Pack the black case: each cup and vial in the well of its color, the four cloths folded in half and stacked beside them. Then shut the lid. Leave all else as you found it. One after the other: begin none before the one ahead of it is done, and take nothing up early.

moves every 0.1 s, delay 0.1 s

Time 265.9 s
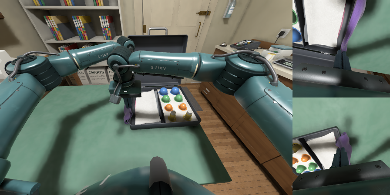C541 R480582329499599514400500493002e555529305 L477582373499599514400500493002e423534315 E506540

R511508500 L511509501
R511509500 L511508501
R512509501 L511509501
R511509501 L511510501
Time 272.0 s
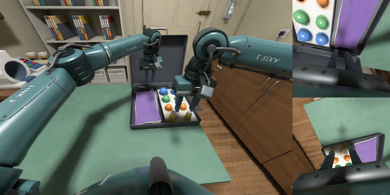C541 R533570313500600501400500493044e604525287 L503576375499599516400500493022e447531317 E506540

L496516505
L497516504501500500500
L497516505501500500500
L497516505
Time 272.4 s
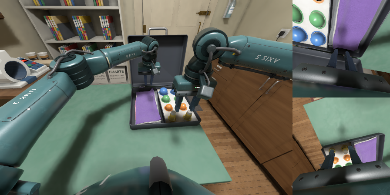C541 R533570313500600501400500493044e604525287 L501583377499598518400500493022e446534317 E506540

L496516505501500500500
L498516503
L500517502501500500500
L502517502
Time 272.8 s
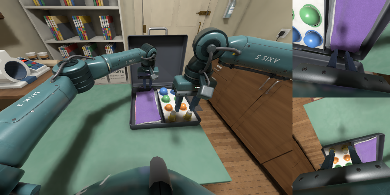C541 R533570313500600501400500493044e604525287 L500590379499598519400500493022e446538317 E506540

L503516501
L507514501
L510511501
L512509500
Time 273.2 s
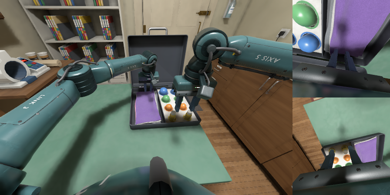C541 R533570313500600501400500493044e604525287 L502596379499598519400500493022e449541317 E506540

L510507501
L508506501
L506505500
L503503500
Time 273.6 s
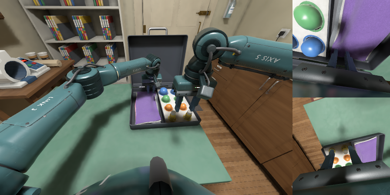C541 R533570313500600501400500493044e604525287 L506599380499598519400500493022e453542317 E506540

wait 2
L500500500
hold
L500501500
hold
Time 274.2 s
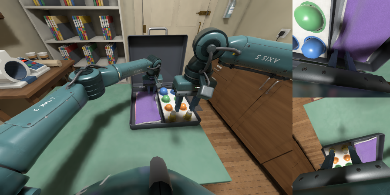C541 R533570313500600501400500493044e604525287 L506600380499598519400500493022e453543317 E506540

L500502500
L500502500
L500502500
L500502500
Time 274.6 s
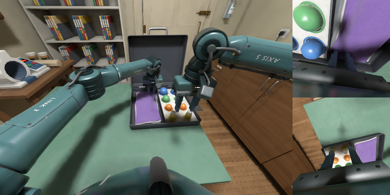C541 R533570313500600501400500493044e604525287 L506600380499598519400500493022e453543317 E506540

hold
hold
hold
R507500498 L499491499500500500497
R516499495 L499479497500500500509
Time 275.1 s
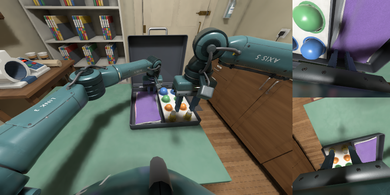C541 R534570313500600501400500493044e605525286 L506599379499598519400500493020e453542317 E506540

R525498492499500500500 L498465496
R529498491 L498458496500499499500
R532498491 L499459498501497496500
R532498490 L499464500503494493500
